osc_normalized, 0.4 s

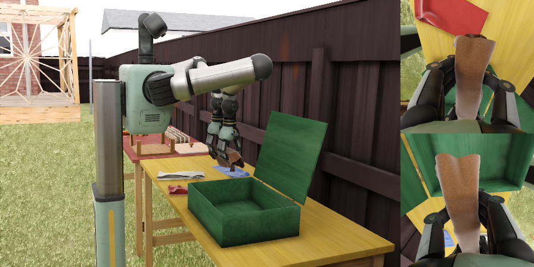R 411 -67 229, 0 0 -100, -100 1 0, 8, tips 0 -18 145, 23 5 147, 0 7 147, -23 8 147. L 410 71 229, 0 1 -100, 100 -1 0, 21, tips 0 24 144, 23 -8 145, 0 -14 147, -23 -14 146. Base. Camera -263 -1560 634, 33 93 -18, 94 -34 1

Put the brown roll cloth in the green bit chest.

[-0.001, -0.002, 0.000, 0.000, 0.000, 0.000, 1.00, 0.000, 0.000, 0.000, 0.000, 0.000, 0.000, 0.000, 0.000, 0.000, 0.000, 0.000, 0.000, -0.001, -0.002, 0.000, 0.000, 0.000, 0.000, 0.90, 0.000, 0.000, 0.000, 0.000, 0.000, 0.000, 0.000, 0.000, 0.000, 0.000, 0.000, 0.000, -0.024, -0.099, 0.000]
